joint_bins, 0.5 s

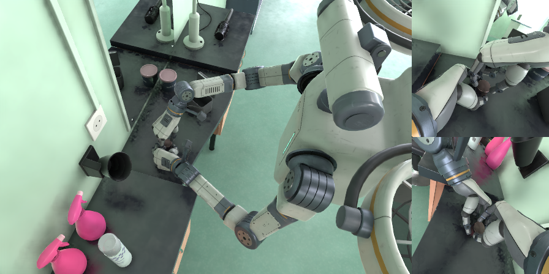R joints 39 26 -48 81 62 -61 -32, 478 -45 44, 1 -1 -100, 44 90 0, 17, tips 13 25 124, 17 69 125, 7 45 62, -10 43 56, -22 42 51. L joints 9 10 -32 82 26 -24 52, 482 -45 20, 16 -79 -59, -98 -20 0, 28, tips 14 -26 124, 24 -68 125, 7 -70 126, -10 -43 56, -22 -42 51. Torso joints 591. Camera 228 479 973, 11 -54 -84, -96 -28 5

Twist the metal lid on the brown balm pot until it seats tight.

125 129 129 134 119 130 143 0 127 128 128 128 128 128 128 128 128 128 128 128 128 128 128 128 128 128 128 128 128 128 35 129 128 128 128 128 128 128 128 128 128 128 128 128 128 128 128
